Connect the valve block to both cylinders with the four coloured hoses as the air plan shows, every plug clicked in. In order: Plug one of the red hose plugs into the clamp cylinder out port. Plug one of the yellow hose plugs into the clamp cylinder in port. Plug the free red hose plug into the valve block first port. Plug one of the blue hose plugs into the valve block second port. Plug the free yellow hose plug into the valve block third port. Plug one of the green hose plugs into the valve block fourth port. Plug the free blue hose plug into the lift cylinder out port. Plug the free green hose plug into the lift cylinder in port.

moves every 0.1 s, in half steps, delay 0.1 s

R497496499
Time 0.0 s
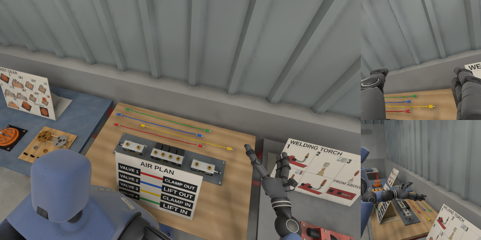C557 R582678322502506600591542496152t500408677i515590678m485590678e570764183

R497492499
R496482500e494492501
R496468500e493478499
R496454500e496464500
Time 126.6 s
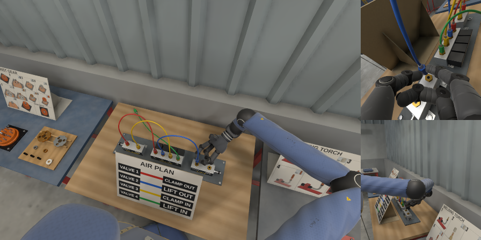C557 R520736339431558455478542588000t500492669i515519676m485475619e631654281

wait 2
R497504497501500498500
R499510496501500496500
R497514497
R498516499
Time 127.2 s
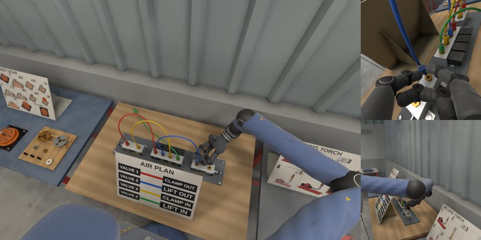C557 R520738338432559456479542588000t500492669i515519676m485475619e631654281

R498516499
R498514499
R498512499
R498510499
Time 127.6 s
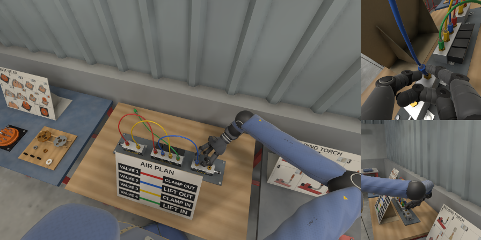C557 R520742338432559456479542588000t500492669i515519676m485475619e631656281

R498508499e499500504
R498508499e496498501
hold
hold
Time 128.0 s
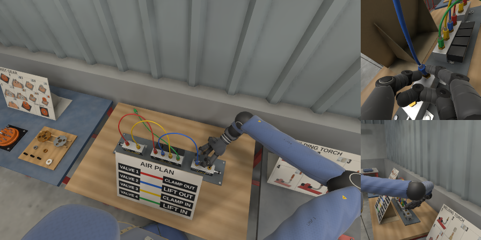C557 R520743338432559456479542588000t500492669i515519676m485475619e630656282

hold
hold
hold
hold
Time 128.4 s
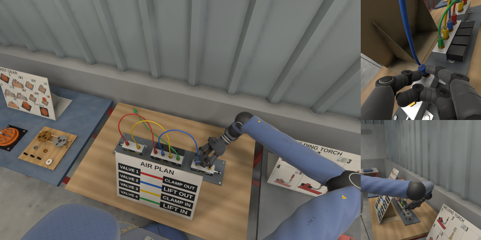C557 R520744338432559456479542588000t500492669i515519676m485475619e630656282

R495504497
R495510497
R496514499
R495516497500500498500
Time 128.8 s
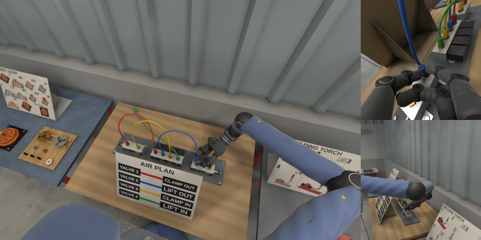C557 R520744338432559456479542588000t500492669i515519676m485475619e630657282

R495516495
R495516495
R495516495
hold
